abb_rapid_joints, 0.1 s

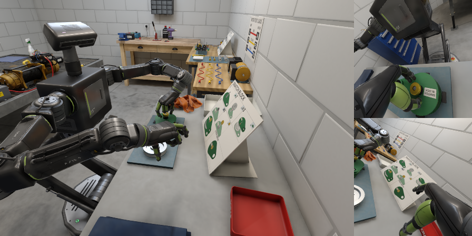R joints 82 75 -66 101 116 -47 -28, 521 -279 183, 32 32 -89, 62 65 45, 96, tips 15 -12 123, 24 105 124, 6 106 125, -10 40 66, -22 39 60. L joints 96 37 -92 87 132 -92 -90, 417 127 76, -1 -1 -100, 79 62 -1, 50, tips 15 -14 124, 24 -79 125, 6 -80 125, -10 -40 66, -22 -39 59. Torso joints 276. Base. Camera 608 -769 575, -12 86 -50, 99 15 2
T_ROB_R: MoveAbsJ [81.8,74.7,-65.6,100.5,115.9,-47.0,-27.6], vmax, fine, tool0;
T_ROB_R: g_MoveTo 96.0;
T_ROB_R: Set_thumb [15.1,-12.3,123.0];
T_ROB_R: Set_index [24.0,105.4,124.4];
T_ROB_R: Set_middle [6.1,106.3,125.3];
T_ROB_R: Set_ring [-9.7,39.7,66.4];
T_ROB_R: Set_little [-21.6,39.4,59.8];
T_ROB_L: MoveAbsJ [95.7,36.9,-91.5,87.1,131.8,-92.5,-90.0], vmax, fine, tool0;
T_ROB_L: g_MoveTo 50.2;
T_ROB_L: Set_thumb [14.8,-14.3,124.3];
T_ROB_L: Set_index [23.9,-79.2,125.4];
T_ROB_L: Set_middle [6.3,-79.8,125.0];
T_ROB_L: Set_ring [-9.7,-39.9,65.9];
T_ROB_L: Set_little [-21.7,-39.1,59.4];
Set_torso [275.6];
Set_base [0.0,0.0,0.0];

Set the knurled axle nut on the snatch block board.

T_ROB_R: MoveAbsJ [81.9,74.7,-65.5,100.5,115.9,-47.2,-27.5], vmax, fine, tool0;
T_ROB_R: Set_thumb [14.9,-12.0,123.1];
T_ROB_R: Set_index [24.1,105.4,124.3];
T_ROB_R: Set_middle [6.0,106.3,125.3];
T_ROB_R: Set_little [-21.5,39.4,59.7];
T_ROB_L: MoveAbsJ [95.9,28.4,-91.9,81.0,129.3,-107.0,-110.3], vmax, fine, tool0;
T_ROB_L: g_MoveTo 42.5;
T_ROB_L: Set_thumb [15.8,-22.3,124.3];
T_ROB_L: Set_index [22.9,-75.1,125.4];
T_ROB_L: Set_middle [6.3,-76.8,125.0];
T_ROB_L: Set_ring [-9.7,-39.9,65.5];
T_ROB_L: Set_little [-21.2,-39.1,59.1];
Set_torso [274.6];
